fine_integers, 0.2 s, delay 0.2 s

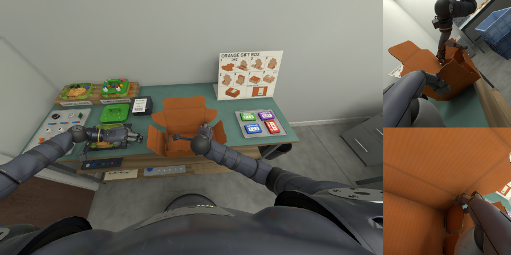R 440 -87 61, 6 -2 -100, 93 -35 6, 96, tips 15 -33 109, 21 125 111, 4 133 107, -12 121 112, -28 117 93. L 448 249 90, 11 -44 -89, -1 90 -44, 62, tips 15 -9 124, 24 -85 125, 6 -86 125, -10 -40 66, -22 -39 59. Base. Head -6 56. Camera 120 -7 670, 56 -6 -83, -10 -99 0
43964,-8712,6146,25391,17558,542,9600,1520,-3337,10880,2092,12489,11140,430,13266,10700,-1213,12123,11231,-2837,11662,9276,44824,24878,9009,-572,29540,-6832,6205,1527,-868,12435,2353,-8549,12536,635,-8596,12510,-995,-4009,6575,-2154,-3903,5950,0,0,0,-1049,9758

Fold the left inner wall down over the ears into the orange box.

43830,-8814,5735,25426,17827,429,9600,1491,-3291,10906,2095,12472,11169,425,12705,11025,-1216,12117,11238,-2872,11813,9196,44767,23189,9782,-573,29550,-6824,6226,1524,-855,12433,2360,-8562,12529,640,-8605,12506,-997,-4010,6581,-2107,-3899,5983,3,-2,-1,-1055,9755
